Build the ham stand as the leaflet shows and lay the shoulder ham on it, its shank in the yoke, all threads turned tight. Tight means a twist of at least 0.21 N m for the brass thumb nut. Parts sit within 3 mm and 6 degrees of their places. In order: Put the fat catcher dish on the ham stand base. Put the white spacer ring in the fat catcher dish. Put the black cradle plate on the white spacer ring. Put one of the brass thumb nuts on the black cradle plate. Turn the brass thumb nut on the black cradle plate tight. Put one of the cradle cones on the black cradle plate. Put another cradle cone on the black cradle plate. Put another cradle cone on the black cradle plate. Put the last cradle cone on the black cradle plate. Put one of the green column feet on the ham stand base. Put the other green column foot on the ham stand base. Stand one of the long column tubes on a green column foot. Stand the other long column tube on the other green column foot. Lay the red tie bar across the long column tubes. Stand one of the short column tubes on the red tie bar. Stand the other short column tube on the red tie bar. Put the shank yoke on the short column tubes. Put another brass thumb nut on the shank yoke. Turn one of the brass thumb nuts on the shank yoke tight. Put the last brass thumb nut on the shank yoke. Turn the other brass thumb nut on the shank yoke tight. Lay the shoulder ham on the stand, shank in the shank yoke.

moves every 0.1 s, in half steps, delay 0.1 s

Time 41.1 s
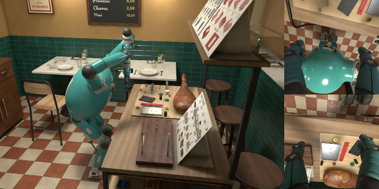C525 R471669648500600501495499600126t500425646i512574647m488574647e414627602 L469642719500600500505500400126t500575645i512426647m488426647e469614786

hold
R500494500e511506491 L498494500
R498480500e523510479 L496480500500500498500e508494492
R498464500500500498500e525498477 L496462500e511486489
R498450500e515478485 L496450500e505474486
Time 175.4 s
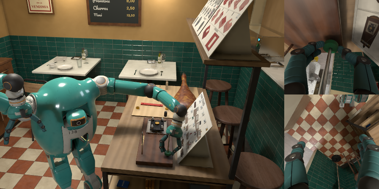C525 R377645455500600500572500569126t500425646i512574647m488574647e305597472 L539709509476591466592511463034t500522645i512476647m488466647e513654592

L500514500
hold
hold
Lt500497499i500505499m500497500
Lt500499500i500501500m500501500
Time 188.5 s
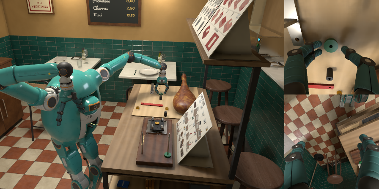C525 R414645495500600500548500588126t500425646i512574647m488574647e340597490 L542714723500600500599500489046t500532646i512469647m488469647e472633712

hold
L500504500
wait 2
Lt500495500i500505500m500505500
hold
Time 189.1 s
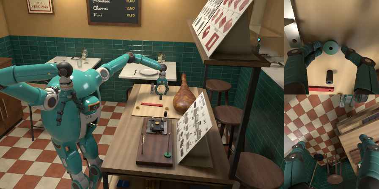C525 R413646495500600500548500588126t500425646i512574647m488574647e340597490 L542716723500600500599500489045t500531646i512469647m488469647e472634712

Lt500495500m500505500
Lt500495500i500505500m500505500
Lt500495500i500505500m500505500
Lt500495500i500505500m500505500
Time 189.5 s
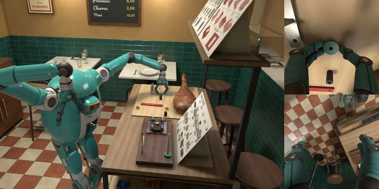C525 R413646495500600500548500588126t500425646i512574647m488574647e340597490 L542716723500600500599500489033t500525646i512474647m488475647e472634712

Lt500497500i500505500m500505500
Lt500498499i500501499m500501499
Lt500495498i500504499m500504499
Lt500491497i500506498m500506498
L500492500t500491497m500507498
L500476500i500507498
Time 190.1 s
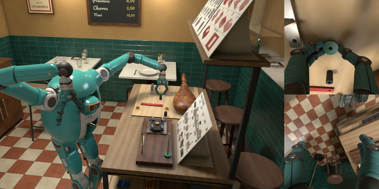C525 R414645495500600500548500588126t500425646i512574647m488574647e340597490 L542716723500600500599500489030t500523645i512475646m488477646e472634712

L499454488t500493498i500506499m500506499
L496440464t500495499i500505499m500505499
L494436436500496500500t500494499
L491444409t500493498i500506498
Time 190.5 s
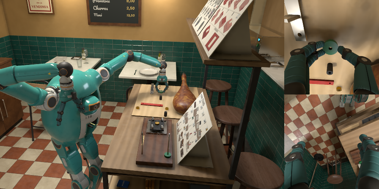C525 R414645495500600500548500588126t500425646i512574647m488574647e340597490 L541706718500600500599500490030t500523645i512475646m488477647e469628712

L488454391500494502500t500492497m500506498
L486464383500494502500t500491497i500507498
L486468381498494500500
L486468381498494500500t500492498
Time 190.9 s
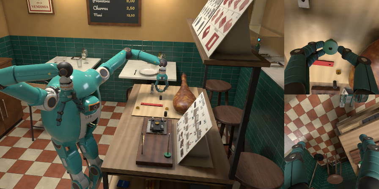C525 R414645495500600500548500588126t500425646i512574647m488574647e340597490 L539697694500600501600500494029t500523645i512476646m488477646e468625712

L487470379500494502500
L487474377500494502500
L487478379500494500500e541524474
L487478379498494500500e548522465
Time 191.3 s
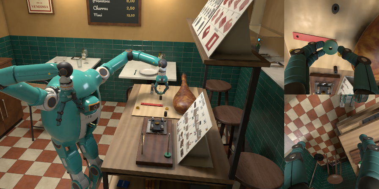C525 R414645495500600500548500588126t500425646i512574647m488574647e340597490 L536691668500600501600500499029t500523645i512476646m488477646e476629708

L486482381498494502500
L486490385500494502500
L487494403500494500500
L490498429
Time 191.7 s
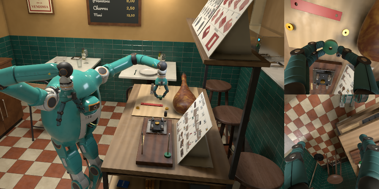C525 R414645495500600500548500588126t500425646i512574647m488574647e340597489 L534688643500600500600500503029t500523645i512476646m488477646e487635698

L494500458
hold
L500502496
hold
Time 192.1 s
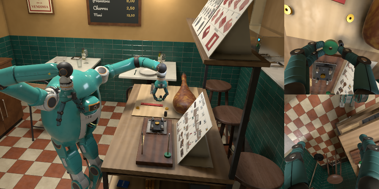C525 R414645495500600500548500588126t500425646i512574647m488574647e340597489 L533688636500600500600500504029t500523645i512476646m488477646e489637695

L500500500
L500498500500498500500 B500499495
B501498482
B503496465
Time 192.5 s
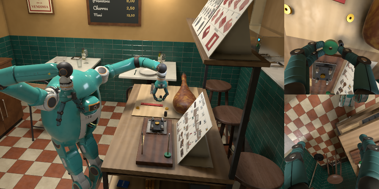C525 R412645495500600500549500587126t500425646i512574647m488574647e337597490 L533688634500600500600500504029t500523645i512476646m488477646e491637692

B504494449
B505492440
B505491436
B504492440
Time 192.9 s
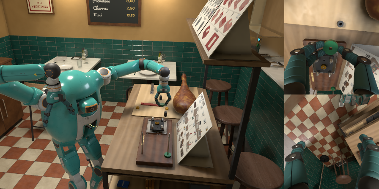C525 R396645489500600500562500579126t500425646i512574647m488574647e319597496 L536688608500600500599500489029t500523645i512476646m488477646e505637670

B503494451
L500500504 B502496467
B501498485
hold
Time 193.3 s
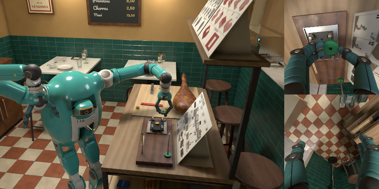C525 R381645486500600500572499570126t500425646i512574647m488574647e308597502 L536688585500600500597500476029t500523645i512476646m488477646e512637655

hold
hold
hold
hold
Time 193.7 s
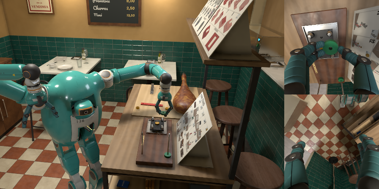C525 R381645486500600500572500570126t500425646i512574647m488574647e309597502 L536688586500600500597500476029t500523645i512476646m488477646e512637655

L491488479
L480476455500498500500
L468466424500496500500
L457462404500494500500
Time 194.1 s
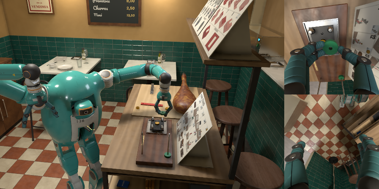C525 R381645486500600500572500570126t500425646i512574647m488574647e309597502 L533685579500600500597500477029t500523645i512476646m488477646e514638647

L452462393502494500500
L450464391502494500500
L450464387500494500500e498476390
L450464387500494500500e486456393
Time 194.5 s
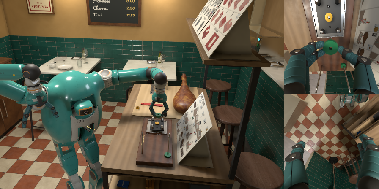C525 R381645486500600500572500570126t500425646i512574647m488574647e309597502 L523677556500600501598500481029t500523645i512476646m488477646e516637624

L450464387500494500500e476456393
L450466387500494498500e468464390
L450472389500494498500e458464392
L450476389498494500500e450470393
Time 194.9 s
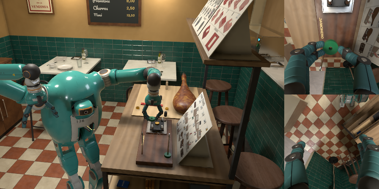C525 R381646486500600500572500570126t500425646i512574647m488574647e309597502 L513670532500600501599500486029t500523645i512476646m488477646e509628599

L452486391498494500500
L455508399
L466518422498496498500
L479522449
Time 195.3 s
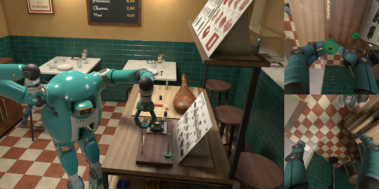C525 R381646486500600500572500570126t500425646i512574647m488574647e309597502 L503668509500600501599500489029t500523645i512476646m488477646e497626579

L491516477
hold
hold
hold
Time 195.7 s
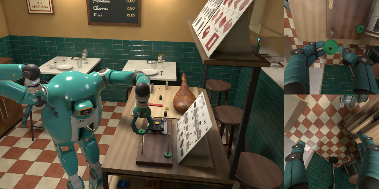C525 R381645486500600500572500570126t500425646i512574647m488574647e309597502 L502671504501600500600499491029t500523645i512476646m488477646e495627576

L501502514
L504504528
L508504534498500502500
L506504530
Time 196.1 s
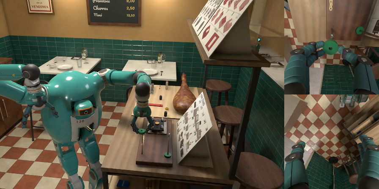C525 R381646486500600500572500570126t500425646i512574647m488574647e309597502 L502672508501600500600499491029t500523645i512476646m488477646e499628582

L503506518
L500508504
L500512500
L500516500
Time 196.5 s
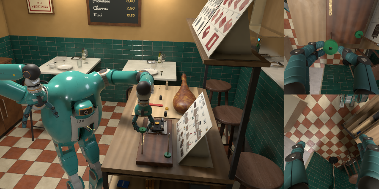C525 R381645486500600500572500570126t500425646i512574647m488574647e309597502 L503673511500600499600500491029t500523645i512476646m488477646e502629584

L500530500
L500542500
L500548500
L500542500
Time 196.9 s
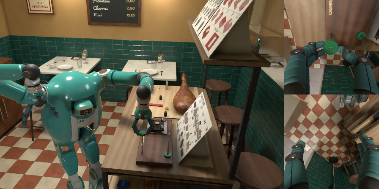C525 R381646486500600500572500570126t500425646i512574647m488574647e309597502 L503681511500600499600500491029t500523645i512476646m488477646e503633585

L500526500
hold
hold
hold
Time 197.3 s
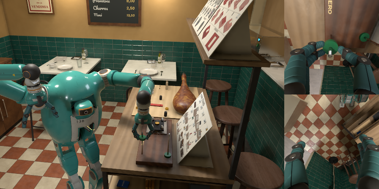C525 R381645486500600500572500570126t500425646i512574647m488574647e309597502 L503685511500600499600500491029t500523645i512476646m488477646e503635585

Li500506499m500496500
Lm500495501
Lt500492497i500507499m500494501
Li500508498m500494500
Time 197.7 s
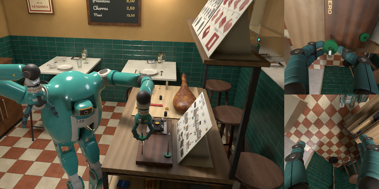C525 R381645486500600500572500570126t500425646i512574647m488574647e309597502 L503685511500600499600500491031t500522645i512475647m488473647e503635585

hold
Lm500496500
Lm500495500
hold
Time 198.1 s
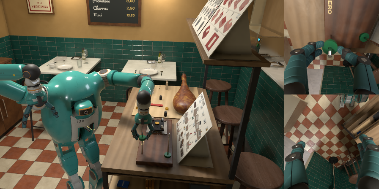C525 R381645486500600500572500570126t500425646i512574647m488574647e309597502 L503685511500600499600500491033t500522645i512475647m488468647e503635585

hold
hold
L500508502486500505500
L502514504471500510500
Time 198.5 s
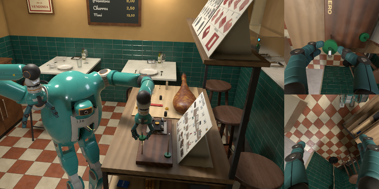C525 R381645486500600500572500570126t500425646i512574647m488574647e309597502 L503686511499600495600501491035t500522645i512475647m488465647e505636587

L502518506465500512500
L502518506465500512500
L502520504465500514500
L502522504465500514500
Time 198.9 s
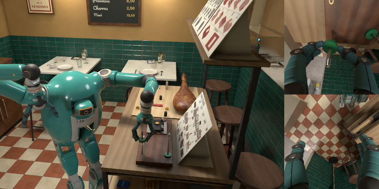C525 R381645486500600500572500570126t500425646i512574647m488574647e309597502 L503690512490595470599507490034t500521645i512475647m488465647e512643603

L502532504475500509500
L500546502488500505500
L500558500
L500564498
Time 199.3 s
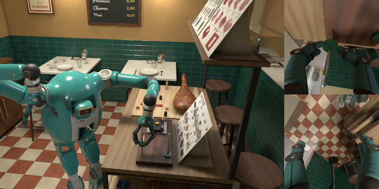C525 R381645486500600500572500570126t500425646i512574647m488574647e309597502 L503699512486590459599510489034t500521645i512475647m488465647e515650610

L500556498
L500542500
L500530500
L500524500
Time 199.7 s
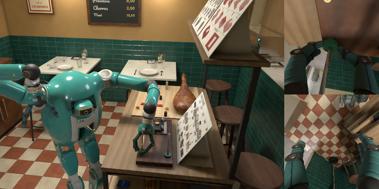C525 R381645486500600500572500570126t500425646i512574647m488574647e309597502 L503709512486590459599510488034t500521645i512475647m488465647e514655610

L500514500
hold
hold
Lt500495499i500506499m500497500
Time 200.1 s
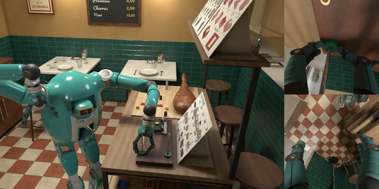C525 R381645486500600500572500570126t500425646i512574647m488574647e309597502 L503711512486590459599510488034t500521645i512475647m488465647e514656610

Lt500498500i500502500m500499500
Lt500501500i500499500
Lt500502500i500498500m500499500
Lt500503500i500497500m500497500
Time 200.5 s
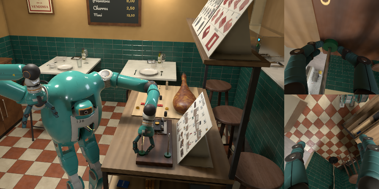C525 R381645486500600500572500570126t500425646i512574647m488574647e309597502 L503711512486590459599510488037t500523645i512473647m488464647e514656610

Lt500504500i500496500m500496500
Lt500506500i500496500m500498500
Lt500507500m500502500
Lt500506500m500505500
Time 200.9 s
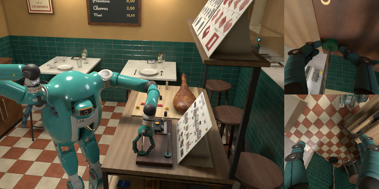C525 R381645486500600500572500570126t500425646i512574647m488574647e309597502 L503711512486590459599510488047t500529645i512469647m488461647e514656610

Lm500507500
L500496502
L503478510
L507456518
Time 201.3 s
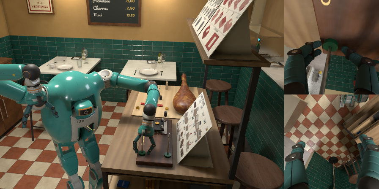C525 R381646486500600500572500570126t500425646i512574647m488574647e309597502 L503709513486590459599510489047t500532645i512468647m488467647e514655610

L510432531
L514414539
L516404543t500501501
L514404543
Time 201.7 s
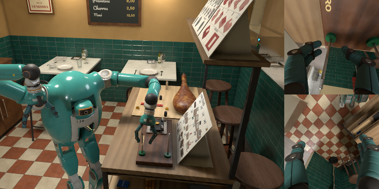C525 R381645486500600500572500570126t500425646i512574647m488574647e309597502 L506692521486590459599510489047t500532645i512468647m488468647e516646618

L514404543
L516408545502500500500
L525424557504500498500e498456544
L532446574506500498500e497464558
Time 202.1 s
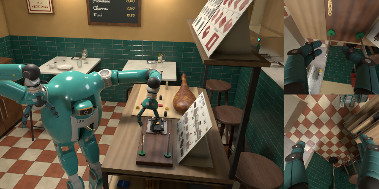C525 R381646486500600500572500570126t500425646i512574647m488574647e309597502 L510673531487591460599509489048t500533646i512468647m488468647e516637626

L541470590508500498500e494476574
L546492603508500498500
L550502609510500497500
L550510609510500497500
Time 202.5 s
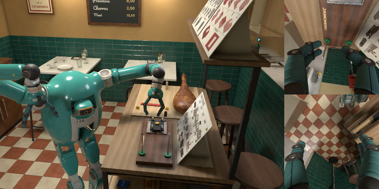C525 R381645486500600500572500570126t500425646i512574647m488574647e309597502 L519669553489593466599508490048t500533646i512468647m488468647e514633644

L550512609510498499500
L550518607510498499500
L548522607510500497500
L548526607510500497500
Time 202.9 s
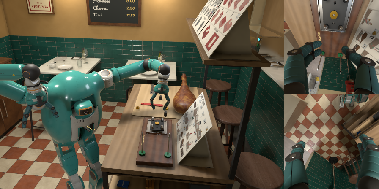C525 R381645486500600500572500570126t500425646i512574647m488574647e309597502 L529673576491596472599507491048t500533646i512468647m488468647e508630660

L546528603510498497500
L541530592510498497500
L532526570
L522520545504500498500
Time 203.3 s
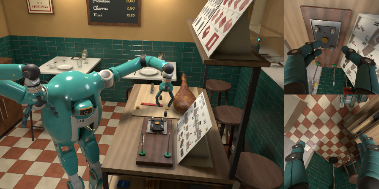C525 R381645486500600500572500570126t500425646i512574647m488574647e309597502 L538679596493597478600506492048t500533646i512468647m488468647e502627671

L511512523504500498500
L504504508
hold
hold
hold
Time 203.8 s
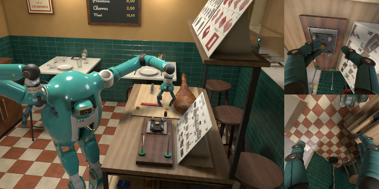C525 R381645486500600500572500570126t500425646i512574647m488574647e309597502 L539680599493598479600505492048t500533646i512468647m488468647e501626672

L500500498 B498503502
B494509506
B489515511
B485521515
B482526518
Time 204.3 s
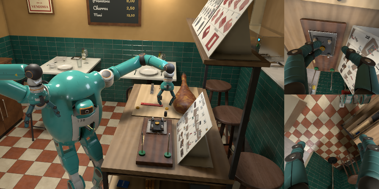C525 R384646490500600501570499571126t500425646i512574647m488574647e313597507 L540680607494598480600505495048t500533646i512468647m488468647e500626682

B479530521
B477532523
B476534524
B475535524
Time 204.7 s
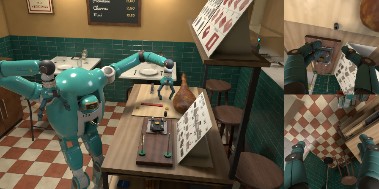C525 R394646507500600500565500576126t500425646i512574647m488574647e322597518 L542680633495598479600505501048t500533646i512468647m488468647e497626706

B475535524
B477532523
B479529521
B482526518
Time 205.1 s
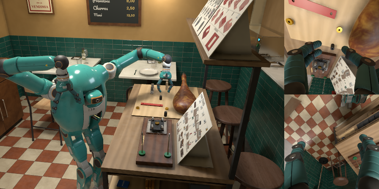C525 R403645526500600500560500580126t500425646i512574647m488574647e330597531 L542680662497598478600505508048t500533646i512468647m488468647e492626730

B485521515
B489516511
B493509507
hold
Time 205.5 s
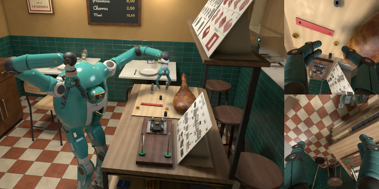C525 R408645537500600500556500583126t500425646i512574647m488574647e334597538 L540680679497598478599505512048t500533646i512468647m488468647e489626743

hold
hold
hold
hold
